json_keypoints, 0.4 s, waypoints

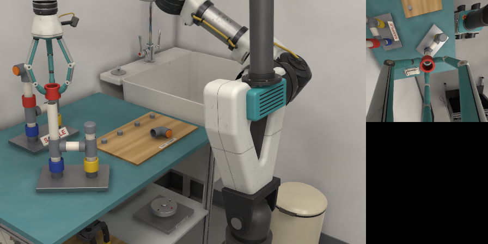R 544 193 288, 0 -1 -100, -81 58 0, 35, tips 0 -23 198, 21 13 199, -21 12 199. Base. Camera -472 880 759, 57 -70 -43, -76 -65 5
{"arm": {"points": [544.1, 194.2, 408.3, 566.2, 177.1, 288.4, 521.6, 209.2, 288.2], "thumb": [0.0, -22.7, 198.4], "index": [21.1, 12.5, 198.5], "middle": [-21.1, 12.2, 198.7]}, "base": [0.0, 0.0, 0.000]}

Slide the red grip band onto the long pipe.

{"arm": {"points": [543.1, 198.8, 341.9, 559.1, 187.5, 221.8, 526.3, 211.1, 222.0], "thumb": [0.0, -6.5, 193.7], "index": [-0.8, -0.2, 190.8], "middle": [0.8, -0.4, 190.9]}, "base": [0.0, -0.2, 0.000]}
